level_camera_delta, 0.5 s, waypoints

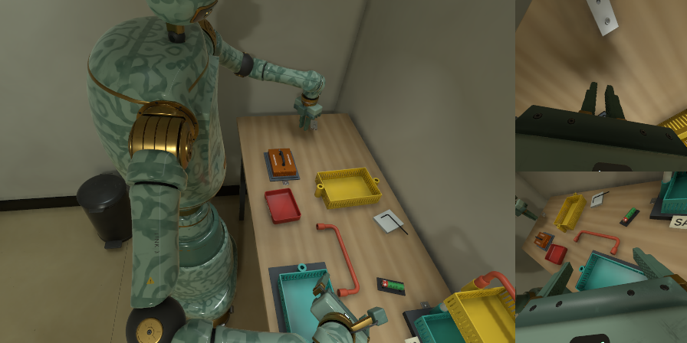R 243 684 255, 41 61 68, 68 29 -67, 110. L 252 791 1027, 1 100 -1, 67 -1 -75, 16. Base. Camera 861, 5 73 68, 100 -7 0

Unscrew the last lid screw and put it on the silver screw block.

R500500500 L445497436500618499500 B500500500
